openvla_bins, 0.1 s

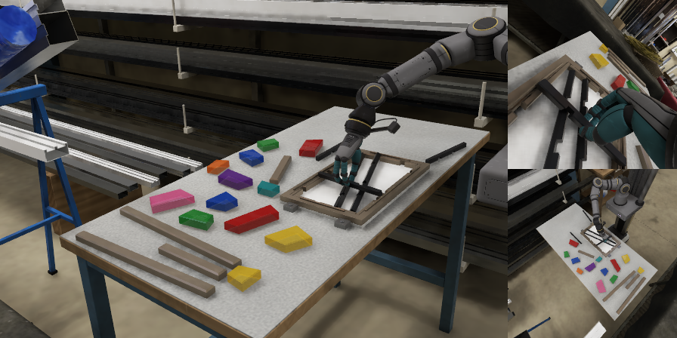R 233 29 1274, 8 92 38, -75 30 -58, 9, tips 13 27 104, 17 49 105, 3 49 105. Base. Camera 575, -4 -92 -39

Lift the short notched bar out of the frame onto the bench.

128 123 127 129 129 128 0 128 128 128 128 128 128 128 128 128 128 128 128
